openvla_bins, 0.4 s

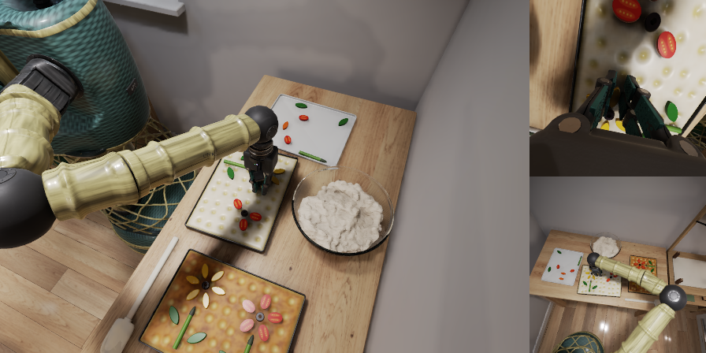R -9 22 899, 1 63 78, -94 -26 22, 16. Camera 802, -4 -56 -83

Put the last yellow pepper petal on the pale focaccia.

127 128 128 128 128 128 50
